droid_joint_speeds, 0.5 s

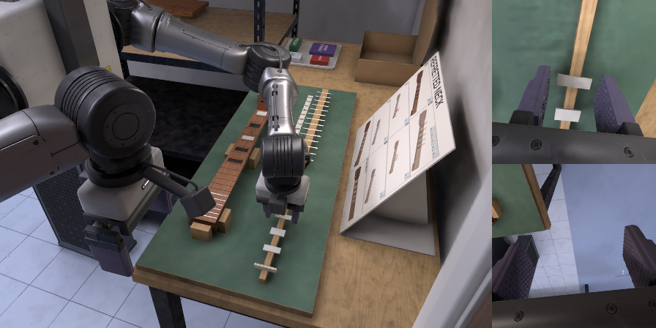R joints 117 68 -101 129 -74 94 -119, 380 -300 274, 0 0 -100, 0 -100 0, 94. L joints 75 10 -88 86 72 -100 -16, 510 -2 57, 1 21 -98, 100 -3 0, 47. Torso joints 335. Base. Camera 606 -572 638, -23 75 -62, 96 29 -1

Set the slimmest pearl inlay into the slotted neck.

[0.00, 0.00, 0.00, 0.00, 0.00, 0.00, 0.00, 0.00, -0.02, 0.00, -0.01, -0.01, -0.02, 0.02, -0.01, 0.50, 0.000, 0.000, 0.000, 0.000]
